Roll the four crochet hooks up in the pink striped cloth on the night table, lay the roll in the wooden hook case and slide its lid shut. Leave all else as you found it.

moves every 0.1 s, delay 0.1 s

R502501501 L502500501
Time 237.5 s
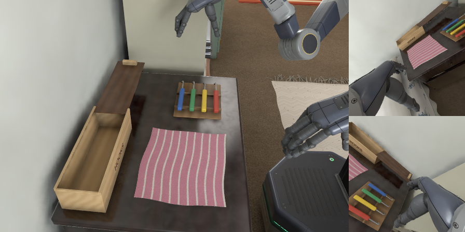C540 R519603473500600499400500504096t515488623i521606624m504606625r487607622l472604602e600607463 L571606356501600499600499496096t515512623i521394624m504394625r487393622l472396602e652608334

B502503500
B507510499
B515520497
B522530495
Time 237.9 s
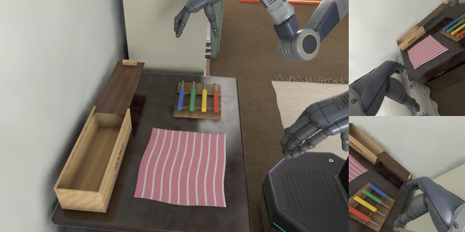C540 R518602471500600499400500504096t515488623i521606624m504606625r487607622l472604602e599607462 L569606354500600498600500496096t515512623i521394624m504394625r487393622l472396602e651608332

B528538494
B532545494
B535549494
B537551493
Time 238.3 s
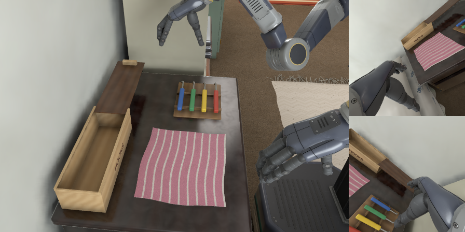C540 R502603454500600500400500506096t515488623i521606624m504606625r487607622l472604602e582607443 L551606336501600499600499494096t515512623i521394624m504394625r487393622l472396602e632608312

B537551492
B536550493
B533546494
B528540495
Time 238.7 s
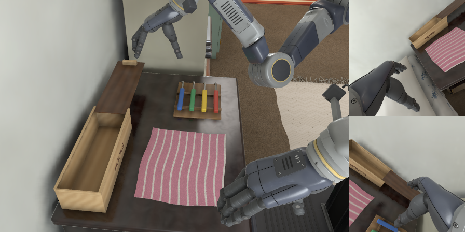C540 R487602434500600501400500508096t515488623i521606624m504606625r487607622l472604602e565607424 L533607316500600500600500492096t515512623i521394624m504394625r487393622l472396602e611608292

B523532495
B518523496
B511514497
hold
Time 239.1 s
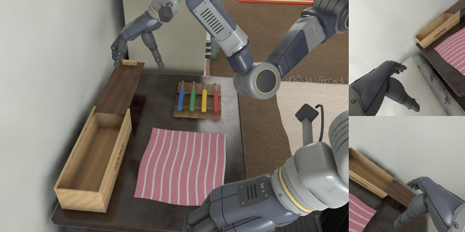C540 R477603429501600500400501510096t515488623i521606624m504606625r487607622l472604602e556607417 L522607309501600499600499490096t515512623i521394624m504394625r487393622l472396602e600607283

hold
hold
hold
hold
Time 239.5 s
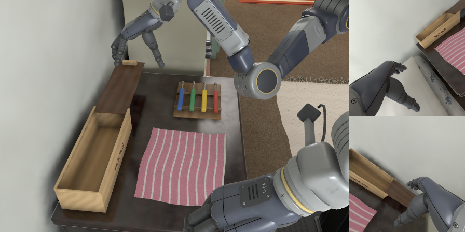C540 R478602429500600500400500510096t515488623i521606624m504606625r487607622l472604602e556607415 L522606309500600499600500490096t515512623i521394624m504394625r487393622l472396602e599607282

hold
hold
L502499502
hold
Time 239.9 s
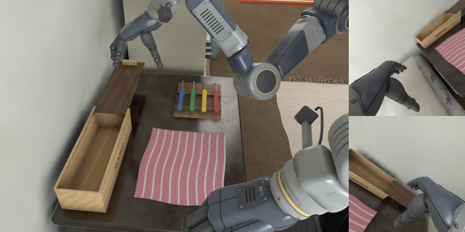C540 R477603428500600500400500510096t515488623i521606624m504606625r487607622l472604602e556607415 L522606309501600499600499490096t515512623i521394624m504394625r487393622l472396602e599607282

hold
R502500501
R502495501e499492500 L502495501e497497501
R502487501e499484500 L502486501e497489501
R502479501e498477500 L502478501e496481501
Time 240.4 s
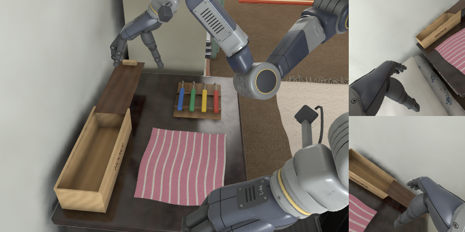C540 R477602428500600500400500510096t515488623i521606624m504606625r487607622l472604602e555606415 L522606309501600499600499490096t515512623i521394624m504394625r487393622l472396602e599606282

R502474501e497473500 L502474501e495477500
R501476501e497474500 L501475501e495478500
R501480501e498477500 L501479502e496482501
R502482502e499479501 L501481502e497483501
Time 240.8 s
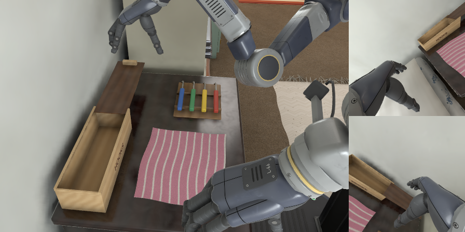C540 R477591428500600500400500510096t515488623i521606624m504606625r487607622l472604602e555596415 L522595309500600499600499490096t515512623i521394624m504394625r487393622l472396602e599596281

R502481502e499478500 L501481501e497483501
R502482502e499479500 L502481501e497484502
R502485501e500481500 L502484501e498486502
R502490501e501485500 L502490501e500490503
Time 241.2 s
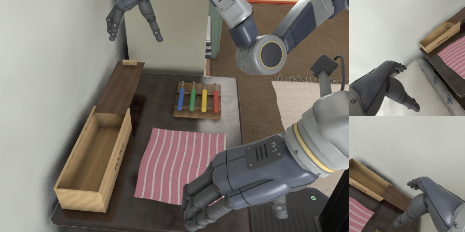C540 R477583428500600500400500510096t515488623i521606624m504606625r487607622l472604602e555587415 L522587309501600499600499490096t515512623i521394624m504394625r487393622l472396602e599588281

hold
L501499502
R501501501
hold
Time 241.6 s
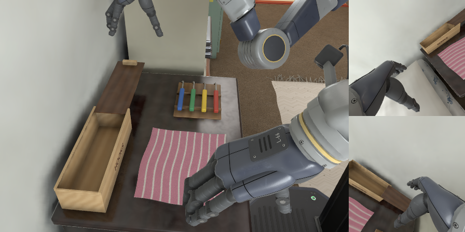C540 R477581428500600500400500510096t515488623i521606624m504606625r487607622l472604602e556585415 L522585309501600499600499490096t515512623i521394624m504394625r487393622l472396602e600585282

hold
hold
Li501500500r500507501l500501500
Li502500500m501500500r500533498l502518507
Lm502500500r502561474l505549500
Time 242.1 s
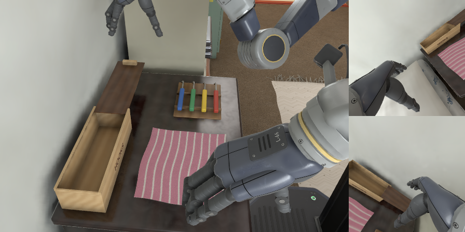C540 R477580428500600500400500510096t515488623i521606624m504606625r487607622l472604602e556584415 L522584309500600499600499490096t515512623i522395624m504394625r487406623l472401605e599585282

Li502500500r502553453l507562474
Lr504528453l505542454
Lr502506474l503513462
Lr500501492l501500483
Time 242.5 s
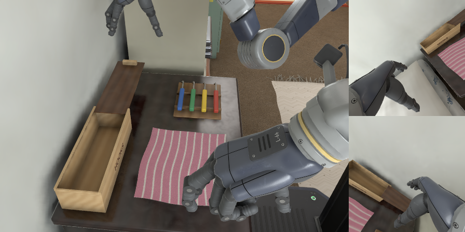C540 R477580428500600500400500510096t515488623i521606624m504606625r487607622l472604602e556584415 L522584309500600499600499490096t515512623i524395624m506394625r490460574l478462571e599585282

Lr500500494l501500494
Ll500500496
Ri501500500r500494501l500499500 Lr500500498l500500498
Ri502500500m501500500r500467498l502482507 Lr500500499l500500499
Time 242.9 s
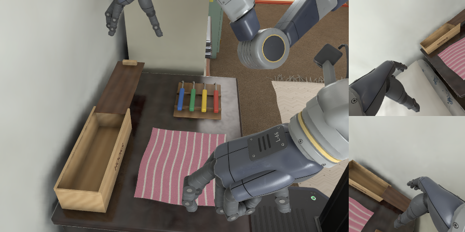C540 R477580428500600500400500510096t515488623i521606624m504606625r487606622l472604602e556584415 L522584309500600499600499490096t515512623i524395624m506394625r490460566l479461560e599585282

Rm502500500r502439474l505451500
Ri502500500m502500500r502446453l507438474
Rr504472453l505458452
Rr502494474l503486462
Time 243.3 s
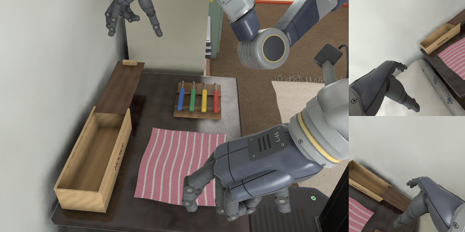C540 R477580428500600500400500510096t515488623i524605624m506606625r490542586l477543590e556584415 L522584309501600499600499490096t515512623i524395624m506394625r490460566l479461560e599585282

Rr500499492l500500484
Rr500500494l501501494
hold
R501499504500501501500r500500498l501500498
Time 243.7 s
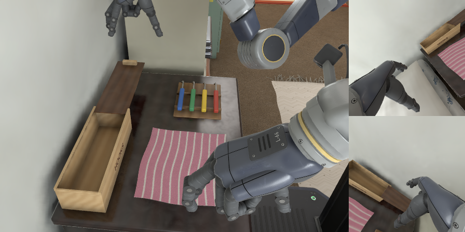C540 R477580428500600500400500510096t515488623i524605624m506606625r490540568l479539561e556584415 L522584309501600499600499490096t515512623i524395624m506394625r490460566l479461560e599585282

R499496509500502503500r500500499e496500506
R498492514501503504500e493501512
R497490518501504505500e492502516
R496487522501505507500e491504519
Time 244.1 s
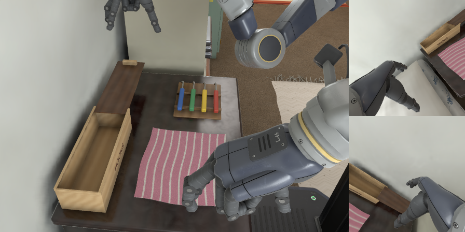C540 R476578432496600501401496513096t515488623i524605624m506606625r490540566l479539560e554585418 L522584309501600499600499490096t515512623i524395624m506394625r490460566l479461560e599585282

R496485525502506509500e490506524
R496483526503506510500e490507528
R497483527503505510500e491507532
R499484527503505510500e492508535
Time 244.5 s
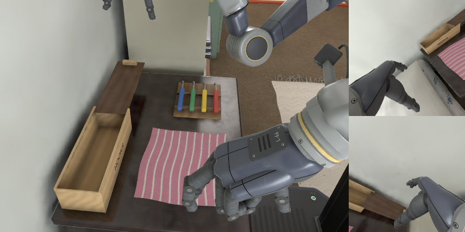C540 R472570444481598506404480521096t515488623i524605624m506606625r490540566l479539560e549590432 L522584309500600499600499490096t515512623i524395624m506394625r490460566l479461560e600585282

R501487526504504510500e495510538
R502491523505503510500e498510540
R504496519505502508500e501510542
R506502516504501507500e503510543
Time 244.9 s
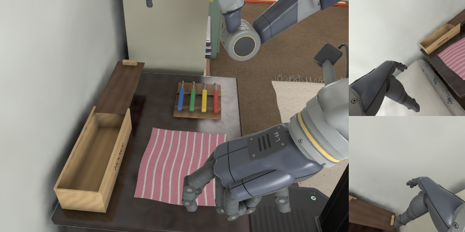C540 R472565453469594513409466524096t515488623i524605624m506606625r490540566l479539560e548593446 L522584309501600499600499490096t515512623i524395624m506394625r490460566l479461560e600585282

R508510513504499505500e507510543
R509518509503498502500e511509542
R512525506503497499500e514508540
R515532504502496497500e516508538
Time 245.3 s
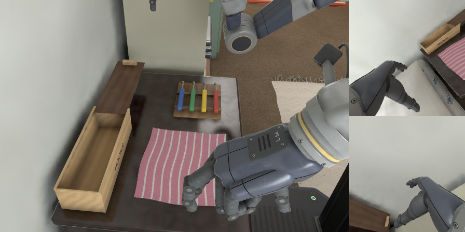C540 R475572457464591519410460520096t515488623i524605624m506606625r490540566l479539560e554600471 L522584309501600499600499490096t515512623i524395624m506394625r490460566l479461560e600585282

R517538502500496495500e518507535
R520543501499496493500e520506532
R523546499498496492500l500501500e521505528
R526547498497496491500e521505524
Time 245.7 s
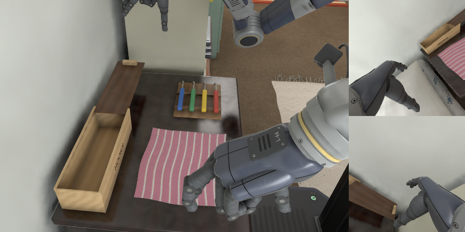C540 R483590457471594517406469515096t515488623i524605624m506606625r490540566l479539560e565605487 L522584309501600499600499490096t515512623i524395624m506394625r490460566l479461560e600585282

R529546497496496489500e519504520
R530543496495497489500e517502516
R530540495494497489500e515501513
R529536494494498490500e513501511
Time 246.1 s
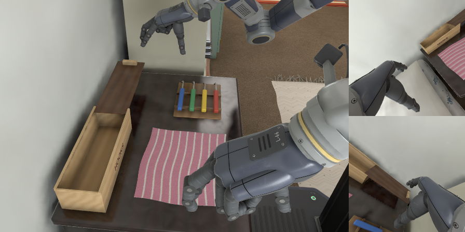C540 R495607455484598510402482512096t515488623i524605624m506606625r490540566l479539560e574607494 L522584309501600499600499490096t515512623i524395624m506394625r490460566l479461560e600585282

R527530494495499491500e509500508
R523525495495499492500e506499505
R519519496496499493500e503499503
R515514498497499495500e499498502
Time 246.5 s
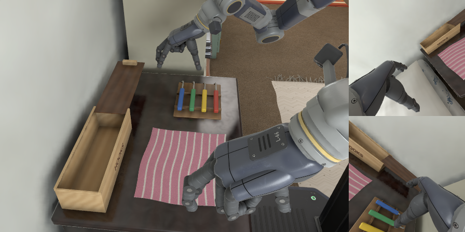C540 R506619452496600502401496511096t515488623i524605624m506606625r490540566l479539560e583609499 L522584309501600499600499490096t515512623i524395624m506394625r490460566l479461560e600585282

R510509499e496498501
R505504500499500499500
hold
hold
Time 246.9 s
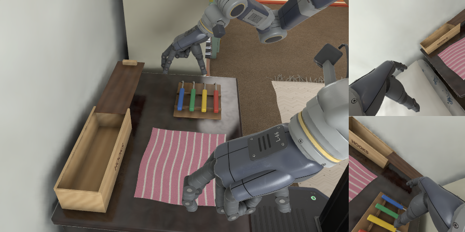C540 R509622451500600500401500510096t515488623i524605624m506606625r490540566l479539560e585609500 L522584309500600499600499490096t515512623i524395624m506394625r490460566l479461560e600585282

hold
hold
R503502502
R503502503
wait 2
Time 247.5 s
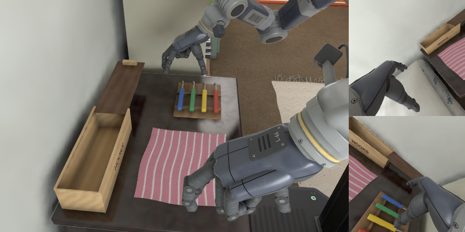C540 R509622451500600500401500510096t515488623i524605624m506606625r490540566l479539560e586610500 L522584309500600499600499490096t515512623i524395624m506394625r490460566l479461560e600585282

R502502501t500501500i500499500m500499500
R502509501t500509501i500488501m500491500
R503518501t500512501i500485501m500488500
R503527501t500514501i500487500m500488500
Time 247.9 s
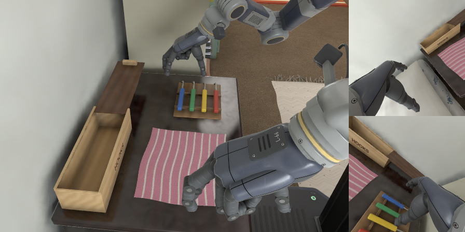C540 R509625451500600500401500510090t515493624i524597625m506601625r490540566l479539560e587610499 L522584309501600499600499490096t515512623i524395624m506394625r490460566l479461560e600585282

R504532501t500511500i500496500m500488500
R503528501t500505500i500495500m500495500e506506494
R503521501500499500500t500505500m500495500
R502511501t500505500i500498500m500499500
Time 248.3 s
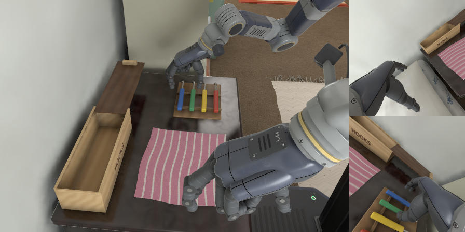C540 R510636451500600500400500510067t515506624i524587625m506589625r490540566l479539560e594615496 L522584309500600499600499490096t515512623i524395624m506394625r490460566l479461560e600585282

R502504502500500500500t500511500i499497500m500496500r500500498l500500498
Rt500502500i500498500m500499500r500501500l500499500
Rt500497500i500499500m500498500r500500501
R502503501t500495500r500500501l500500501
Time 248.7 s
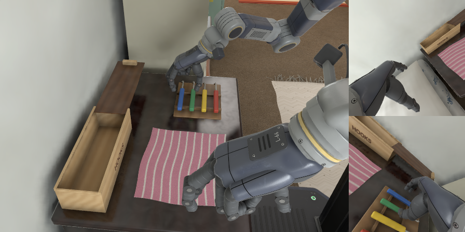C540 R510638451500600500400500510059t515511624i524584625m506586625r490540566l479539559e596616496 L522584309501600499600499490096t515512623i524395624m506394625r490460566l479461560e600585282

R502511501i500501500
R502520502
R503523502
R503521501
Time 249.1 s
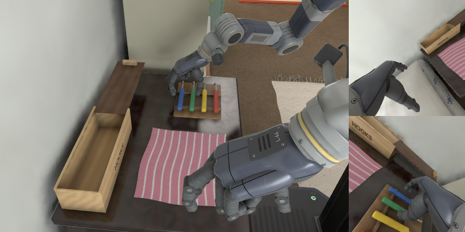C540 R510644451500600500400500510061t515509624i524585625m506585625r490540566l479539560e600618494 L522584309501600499600499490096t515512623i524395624m506394625r490460566l479461560e600585282

R502513501
R502506502
hold
Rt500504500i500496500m500496500
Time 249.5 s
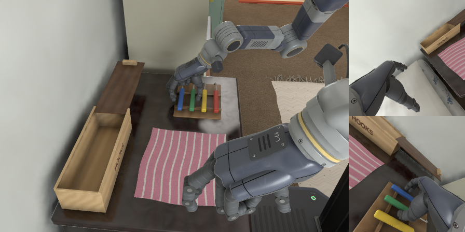C540 R510648451500600500400500510061t515509624i524585625m506585625r490540566l479539560e601619493 L522584309501600499600499490096t515512623i524395624m506394625r490460566l479461560e600585282

Rt500512500i500488500m500488500
Ri500488500m500488500
Rt500511500i500488500m500488500
Rt500510500i500488500m500488500
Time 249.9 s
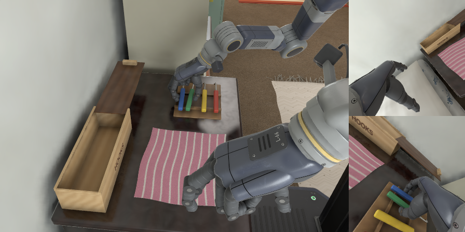C540 R510648451500600500400500510037t515520625i524572625m506572626r490540566l479539560e601619493 L522584309500600499600499490096t515512623i524395624m506394625r490460566l479461560e600585282

Rt500510500i500495500m500495500
Rt500504500i500494500m500494500
Rt500502499i500498499m500498499
Rt501506498i499495499m500496498r500500498l500500498
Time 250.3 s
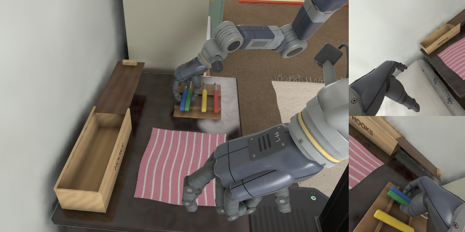C540 R510647451500600500400500510027t515524625i524566626m506566626r490540566l479539560e601619493 L522584309500600499600499490096t515512623i524395624m506394625r490460566l479461560e600585282

Rt501513496i499494498m500495497r500500497l501500497
Rr500500497
Rt501514497i499492498m500493498r500500497l501501497
Rr500500497
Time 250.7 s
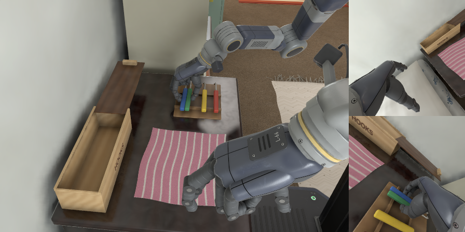C540 R510648451500600500400500510025t515525624i524566625m506565625r490540563l479539556e601619493 L522584309501600499600499490096t515512623i524395624m506394625r490460566l479461560e600585282

Rr500500497l500500498
Rr500500497l500500498
Rt502514497i499493498l500500498
Rr500501497l500501498
Rl500501498
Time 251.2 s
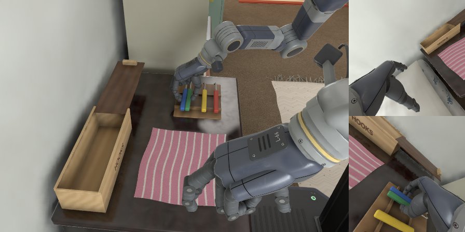C540 R510648451500600500400500510025t515525624i524565625m506565625r490540559l479540553e601619493 L522584309500600499600499490096t515512623i524395624m506394625r490460566l479461560e600585282

hold
Rr499501499l500501499
Rl500501499
Rr500501499
Rr500502499
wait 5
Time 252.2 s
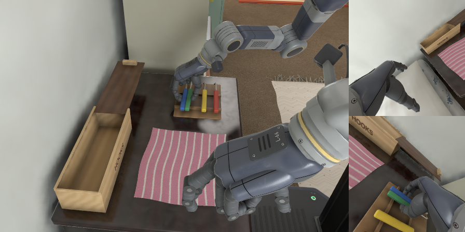C540 R510648451500600500400500510025t515525624i524565625m506565625r490543556l478542551e601619493 L522584309500600499600499490096t515512623i524395624m506394625r490460566l479461560e600585282

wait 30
R502499501
R502491500
R502484497e477492506
R501484484t502514497
R499488468
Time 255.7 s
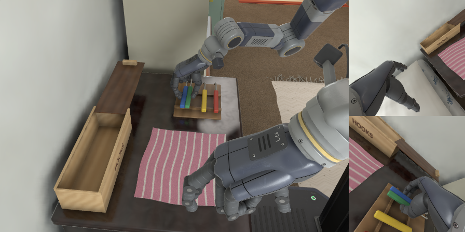C540 R510643449500600500400500510025t515525624i524565625m506565625r490543556l478542551e596617494 L522584309500600499600499490096t515512623i524395624m506394625r490460566l479461560e599585282

R498494455
R498499449e453492479
R499501447e453490475
R499501447e454489470
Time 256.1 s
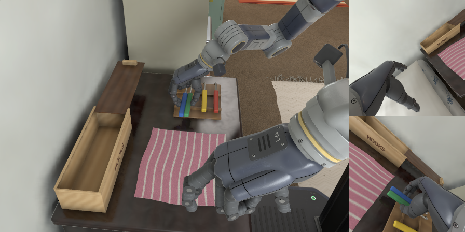C540 R509640432500600500400500510025t516525624i524565625m506565625r490543556l478542551e584616489 L522584309501600499600499490096t515512623i524395624m506394625r490460566l479461560e599585282

R498501446e456488465
R498500446m499494498e458486461
R499500446e462485458
R499501446e467484455
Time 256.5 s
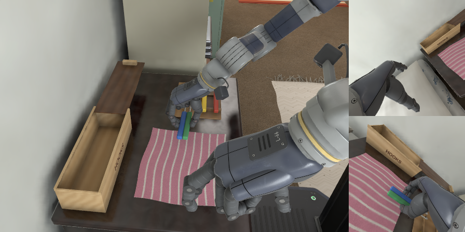C540 R508640405500600500401500510025t516525624i524566625m506565625r490543556l478542551e565611472 L522584309501600499600499490096t515512623i524395624m506394625r490460566l479461560e600585282

R499501450e473484455
R499502456e479485458
R500506470e487489469
R501511484t501514497
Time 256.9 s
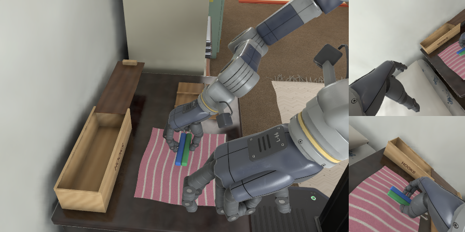C540 R507641386500600500400500510025t516525624i524566625m506565625r490543556l478542551e558607459 L522584309501600499600499490096t515512623i524395624m506394625r490460566l479461560e599585282

R501516495
R501518499
R502518501
R502517501
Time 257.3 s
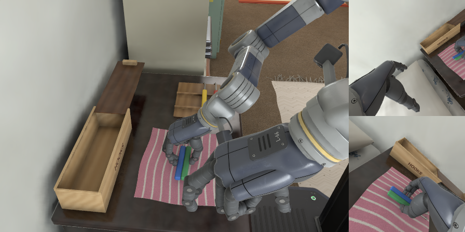C540 R506647381500600500400500510025t515525624i524566625m506565625r490543556l478542551e558607455 L522584309500600499600499490096t515512623i524395624m506394625r490460566l479461560e599585282

R502511501
hold
hold
R501501502
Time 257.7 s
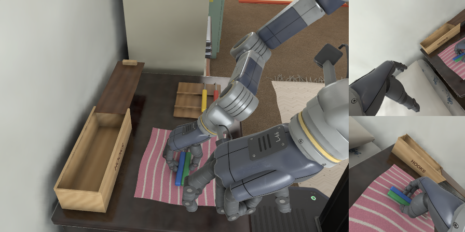C540 R506651381500600500400500510025t515525624i524566625m506565625r490543556l478542551e560609455 L522584309500600499600499490096t515512623i524395624m506394625r490460566l479461560e599585282

hold
hold
hold
Rt501514497
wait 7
Rt500514496
hold
Rt501514497
Rm500494498
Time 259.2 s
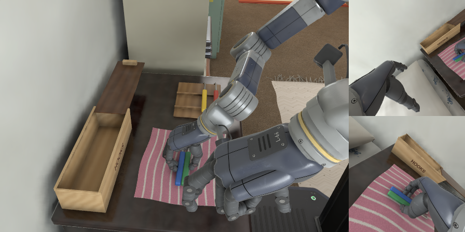C540 R506651381500600500400500510025t515525624i524565625m506565625r490543556l478542551e560609455 L522584309500600499600499490096t515512623i524395624m506394625r490460566l479461560e599585282

hold
Rt501509498i500496499m500496499
Rt500502500i500499500m500499500
Rt500499500i500501500m500501500
Rt500498500i500502500m500502500
Rt500497500i500504500m500504500
Rt500495500i500506500m500507500r500499501l500500501
Rt500497500r500498504l500498504
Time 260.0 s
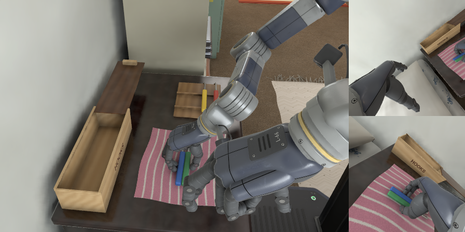C540 R506651381500600500400500510032t514521625i524569626m506568626r490543556l478542551e560609455 L522584309501600499600499490096t515512623i524395624m506394625r490460566l479461560e599585282

Rt501500500r500499503l500499503
Rr500499506l501498505
Rl500500503
R502497501l500500503
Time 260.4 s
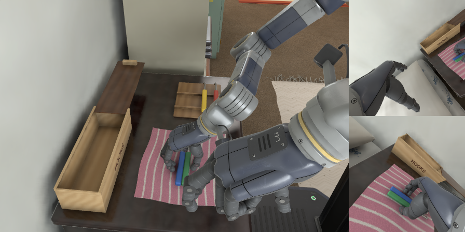C540 R506651381500600500400500510037t515520625i524573626m506573626r490541562l478540556e560609455 L522584309500600499600499490096t515512623i524395624m506394625r490460566l479461560e599585282

R502489501r500500502l500500502
R502479503t500495500i500505500m500505500r500500502
R503471506t500488500i500512500m500512500r500500502e488487497
R505470514l501500501
